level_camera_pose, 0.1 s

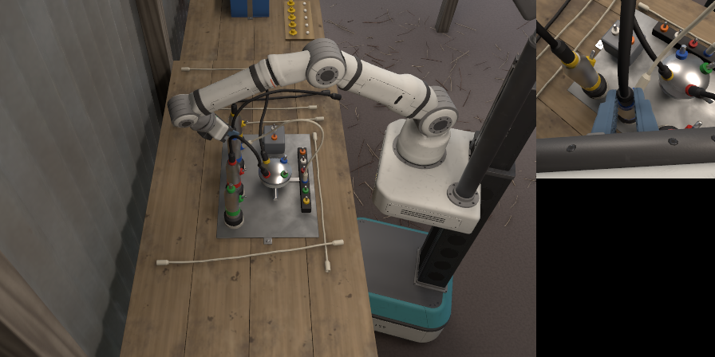R -107 1024 1013, 49 76 42, 66 0 -76, 18. Base. Camera 2057, 0 77 63, 100 0 0
R473756503549576542566500424018 B500500500

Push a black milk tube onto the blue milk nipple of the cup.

R473755503549577542566500424033
